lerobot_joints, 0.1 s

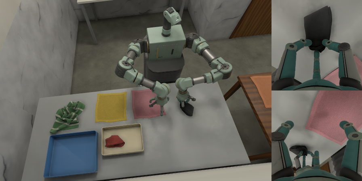R joints 117 23 -118 98 -91 84 41, 498 -104 919, 0 1 -100, -100 0 0, 135, tips 0 -75 147, 65 38 147, -66 38 147. L joints 100 21 -104 113 -131 106 41, 471 96 850, 20 18 -96, 94 -31 14, 34, tips 0 26 147, 21 -12 146, -21 -12 146. Torso joints 263. Base. Camera 956 -269 2029, -48 0 -88, 9 99 -5
{"right_j1.pos": 117.3, "right_j2.pos": 23.1, "right_j3.pos": -118.1, "right_j4.pos": 98.1, "right_j5.pos": -90.8, "right_j6.pos": 84.3, "right_j7.pos": 40.6, "right_grip.pos": 95, "right_thumb_x.pos": 0.0, "right_thumb_y.pos": -75.3, "right_thumb_z.pos": 146.8, "right_index_x.pos": 65.0, "right_index_y.pos": 37.5, "right_index_z.pos": 146.8, "right_middle_x.pos": -65.6, "right_middle_y.pos": 37.6, "right_middle_z.pos": 146.6, "left_j1.pos": 99.9, "left_j2.pos": 21.5, "left_j3.pos": -104.3, "left_j4.pos": 113.0, "left_j5.pos": -131.3, "left_j6.pos": 106.1, "left_j7.pos": 40.5, "left_grip.pos": 24, "left_thumb_x.pos": 0.0, "left_thumb_y.pos": 26.0, "left_thumb_z.pos": 146.5, "left_index_x.pos": 21.0, "left_index_y.pos": -12.3, "left_index_z.pos": 146.1, "left_middle_x.pos": -21.0, "left_middle_y.pos": -12.3, "left_middle_z.pos": 146.1, "t1.pos": 262.8, "forward.pos": 0.0, "left.pos": 0.0, "turn_left.pos": 0.0}

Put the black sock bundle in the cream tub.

{"right_j1.pos": 117.4, "right_j2.pos": 23.1, "right_j3.pos": -118.1, "right_j4.pos": 98.1, "right_j5.pos": -90.8, "right_j6.pos": 84.3, "right_j7.pos": 40.6, "right_grip.pos": 95, "right_thumb_x.pos": 0.0, "right_thumb_y.pos": -75.2, "right_thumb_z.pos": 146.8, "right_index_x.pos": 65.4, "right_index_y.pos": 37.6, "right_index_z.pos": 146.7, "right_middle_x.pos": -65.5, "right_middle_y.pos": 37.3, "right_middle_z.pos": 146.5, "left_j1.pos": 101.8, "left_j2.pos": 20.9, "left_j3.pos": -103.1, "left_j4.pos": 113.6, "left_j5.pos": -129.6, "left_j6.pos": 107.6, "left_j7.pos": 40.4, "left_grip.pos": 38, "left_thumb_x.pos": 0.0, "left_thumb_y.pos": 35.4, "left_thumb_z.pos": 147.2, "left_index_x.pos": 30.3, "left_index_y.pos": -18.1, "left_index_z.pos": 146.8, "left_middle_x.pos": -30.3, "left_middle_y.pos": -18.1, "left_middle_z.pos": 146.7, "t1.pos": 262.8, "forward.pos": 0.1, "left.pos": 0.0, "turn_left.pos": 0.0}
